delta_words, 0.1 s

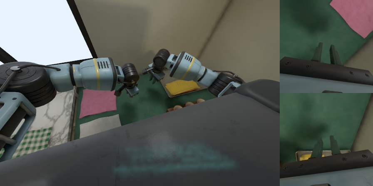R 88 492 460, -12 98 15, -58 -19 79, 22. L -68 491 345, -11 98 17, -58 -20 79, 22. Base. Camera 608, 0 81 58, 100 0 0

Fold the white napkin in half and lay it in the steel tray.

R right 0 L right 0 B498509508
